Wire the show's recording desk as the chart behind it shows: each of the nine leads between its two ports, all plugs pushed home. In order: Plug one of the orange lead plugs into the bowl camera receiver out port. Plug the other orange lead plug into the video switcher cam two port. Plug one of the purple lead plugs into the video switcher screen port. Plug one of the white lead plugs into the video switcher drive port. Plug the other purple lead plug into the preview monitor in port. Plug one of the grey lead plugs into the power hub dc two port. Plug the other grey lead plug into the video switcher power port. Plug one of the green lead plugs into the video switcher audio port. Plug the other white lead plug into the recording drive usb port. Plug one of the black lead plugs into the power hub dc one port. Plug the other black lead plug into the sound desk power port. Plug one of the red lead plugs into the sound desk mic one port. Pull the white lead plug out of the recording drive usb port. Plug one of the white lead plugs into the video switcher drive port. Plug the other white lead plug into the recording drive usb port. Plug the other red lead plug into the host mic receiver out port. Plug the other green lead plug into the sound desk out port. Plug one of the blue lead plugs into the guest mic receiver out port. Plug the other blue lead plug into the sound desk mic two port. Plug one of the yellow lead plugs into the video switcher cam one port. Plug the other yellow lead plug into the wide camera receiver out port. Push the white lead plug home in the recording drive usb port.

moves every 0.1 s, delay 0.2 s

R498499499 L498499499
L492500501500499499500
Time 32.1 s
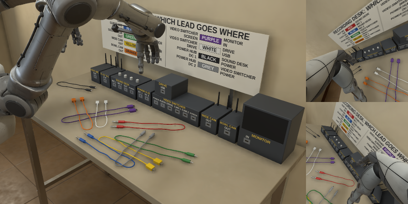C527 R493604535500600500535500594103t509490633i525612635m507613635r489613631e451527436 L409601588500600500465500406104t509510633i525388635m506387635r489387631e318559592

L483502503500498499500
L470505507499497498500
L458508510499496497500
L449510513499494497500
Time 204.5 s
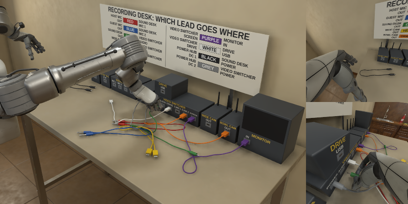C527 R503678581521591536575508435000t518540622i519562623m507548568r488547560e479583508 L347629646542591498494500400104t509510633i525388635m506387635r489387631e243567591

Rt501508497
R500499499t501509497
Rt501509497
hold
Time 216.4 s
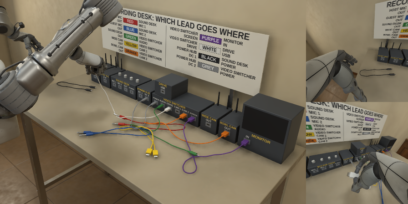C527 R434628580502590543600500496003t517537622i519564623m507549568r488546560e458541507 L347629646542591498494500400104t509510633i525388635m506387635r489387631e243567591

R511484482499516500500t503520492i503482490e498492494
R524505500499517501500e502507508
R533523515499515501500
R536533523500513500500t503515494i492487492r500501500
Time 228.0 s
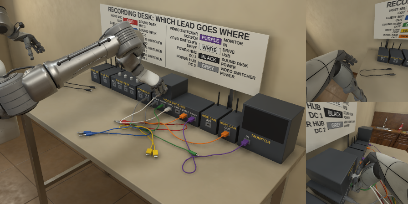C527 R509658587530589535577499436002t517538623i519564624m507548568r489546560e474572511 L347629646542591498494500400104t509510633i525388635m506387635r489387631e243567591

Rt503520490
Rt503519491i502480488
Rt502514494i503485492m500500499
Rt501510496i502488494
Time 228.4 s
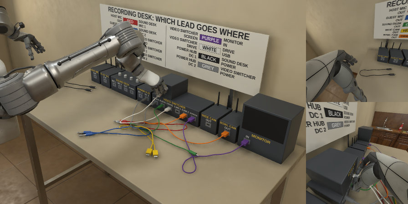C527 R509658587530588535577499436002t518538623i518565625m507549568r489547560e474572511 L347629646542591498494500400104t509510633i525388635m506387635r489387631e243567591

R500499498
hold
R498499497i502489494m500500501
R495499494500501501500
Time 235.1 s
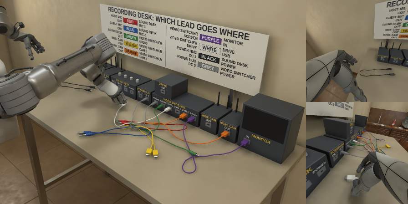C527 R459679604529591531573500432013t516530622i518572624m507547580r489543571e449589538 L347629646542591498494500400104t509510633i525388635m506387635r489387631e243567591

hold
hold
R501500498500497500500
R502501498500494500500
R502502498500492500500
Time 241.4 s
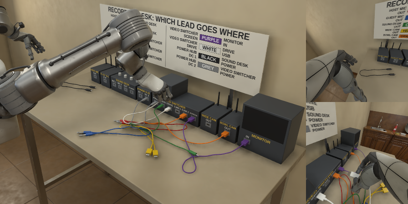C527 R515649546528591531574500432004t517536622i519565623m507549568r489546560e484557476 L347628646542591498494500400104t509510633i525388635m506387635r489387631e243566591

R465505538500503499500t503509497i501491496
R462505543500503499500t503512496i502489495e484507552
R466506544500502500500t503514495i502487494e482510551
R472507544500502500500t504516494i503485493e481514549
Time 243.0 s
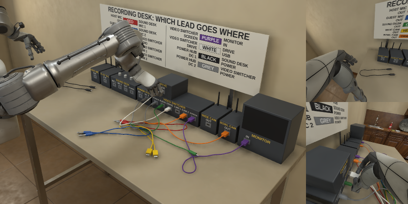C527 R505659582531591529568500427003t517537622i518565624m507549567r489546560e473572512 L347629646542591498494500400104t509510633i525388635m506387635r489387631e243567591

R500499499t504509497m500500501
Rt504509497
Rt504509497
R501499499500499501500t504509497
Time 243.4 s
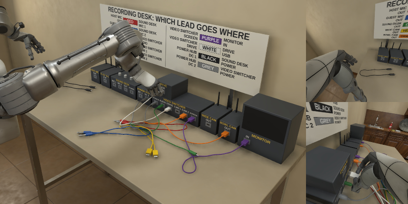C527 R505659582531591529568500427003t517537622i519565624m507549568r489546560e473572512 L347629646542591498494500400104t509510633i525388635m506387635r489387631e243567591

R503499500499498503500t504509497i501490496
R504498501498498503500t504509497
R504498502499498503500t504509497
R504499504499498502500t504509497
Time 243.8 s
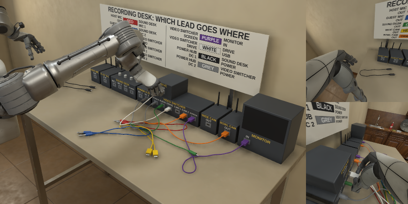C527 R506659583528592528570501428003t517537622i518565624m507549568r489546560e473572512 L347629646542591498494500400104t509510633i525388635m506387635r489387631e243567591

R505499504t504509497
R504499503t504509497
R503499501501500500500t504509497
R503499501t504511496i502489495
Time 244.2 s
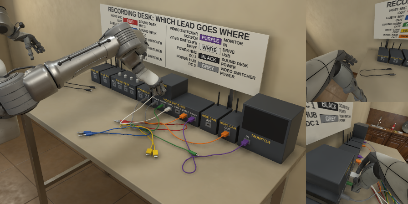C527 R507659585526593527571501430003t517537622i518565624m507549568r489546560e473574513 L347629646542591498494500400104t509510633i525388635m506387635r489387631e243567591

Rt504513495i502487493
Rt504515494i503485492
Rt504517493i503483491
Rt505520492i504481490
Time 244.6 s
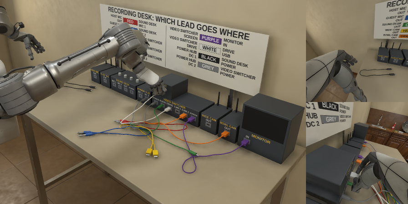C527 R508659585525593528571502429003t517537622i519564623m507549568r489546560e473574513 L346629646542591498494500400104t509510633i525388635m506387635r489387631e243567591

R503500501t505521492i504480490
R505500503
R506499504
R506499504
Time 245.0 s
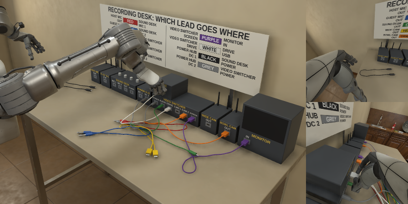C527 R508659586525593528571502429003t517537622i519564623m507549568r489546560e473575513 L346628646542591498494500400104t509510633i525388635m506387635r489387631e243567591

R504500503
hold
hold
R502500500
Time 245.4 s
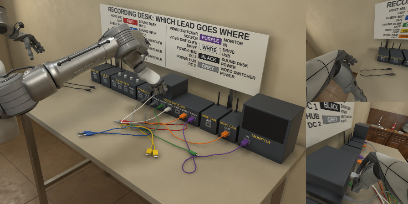C527 R509658586525593528571502429003t517537622i519564623m507549568r489546560e473575514 L346628645542591498494500400104t509510633i525388635m506387635r489387631e243567591

hold
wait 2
Rt503514495i502487494
Rt501503499i501497499
R501500500t500499500i500501500
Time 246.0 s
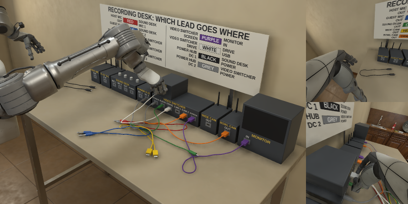C527 R509659586526593528571502429003t517537622i519564623m507549568r489546560e473575514 L346629646542591498494500400104t509510633i525388635m506387635r489387631e243567591

hold
Rt500499500
Ri500500499
Rt500497500i500503500
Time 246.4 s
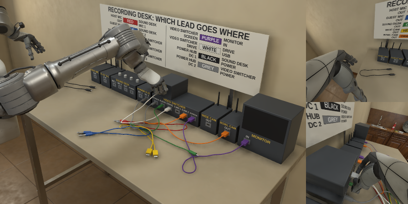C527 R509659587526593528571502430006t517535622i518566624m507549568r489546560e473575514 L347629646542591498494500400104t509510633i525388635m506387635r489387631e243567591

hold
hold
Rm500499505r500498504
Rm500498508r500497507
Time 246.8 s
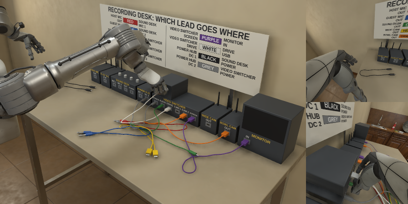C527 R509659587526593528571502430010t517532622i518569624m507549568r489546560e473575514 L347629646542591498494500400104t509510633i525388635m506387635r489387631e243567591

R500499498m500498508r500498508
Rm500500506r500499506
Rm500500504r500500504
R499497497m500501503
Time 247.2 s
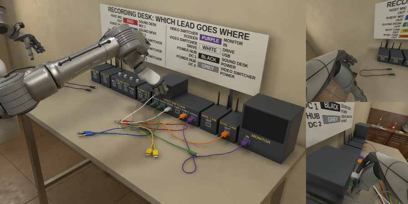C527 R509659587526593528571502430009t517532622i518569624m507546577r489543568e473575513 L347629646542591498494500400104t509510633i525388635m506387635r489387631e243567591

R497489495r500500502
R494480491r500500501
R488473483
R484472472500498500500
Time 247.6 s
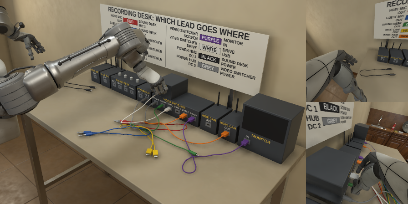C527 R508655585526593528571502430010t517532622i518569624m507547580r489543571e473571511 L347629646542591498494500400104t509510633i525388635m506387635r489387631e243567591

R487477458500494500500
R493483447500491500500
R497487441500489500500e514474445
R498488440499488500500
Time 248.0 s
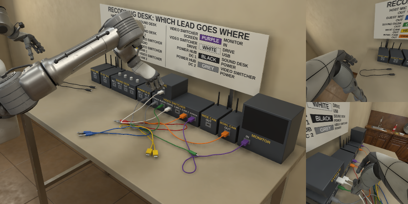C527 R503645570524592531576502435010t517532622i518569624m507547580r489543571e478559496 L346629646542591498494500400104t509510633i525388635m506387635r489387631e243567591

R498488440499487500500
R500488440500486500500
R502487440500485500500
R504487440500483500500
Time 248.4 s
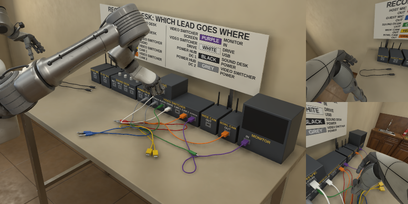C527 R502640546519592535587501451010t517532622i518569624m507547580r489543571e482551468 L347629646542591498494500400104t509510633i525388635m506387635r489387631e243566591

R506487442500481500500
R507488444501480500500
R507488446501480500500
R507488448501481500500
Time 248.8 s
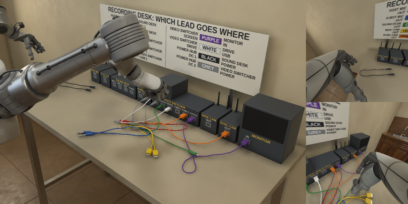C527 R504635523509591540597501476010t517532622i518569624m507547580r489543571e480554430 L347629646542591498494500400104t509510633i525388635m506387635r489387631e243566591

R507489453501483500500
R506490459501485500500
R505492469501488500500
R504494477500491500500
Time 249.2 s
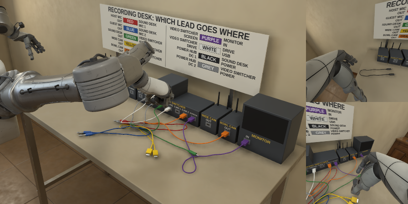C527 R506631503499591542600501501010t517532622i518569624m507547580r489543571e469570397 L347628645542591498494500400104t509510633i525388635m506387635r489387631e243567591

R502496485500494500500
R501497490500496500500
R500498493500497500500
R500498495
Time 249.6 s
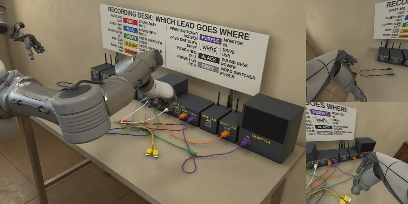C527 R508629496495591542599501511010t517532622i518569624m507547580r489543571e462577388 L347629646542591498494500400104t509510633i525388635m506387635r489387631e243567591

hold
hold
hold
hold
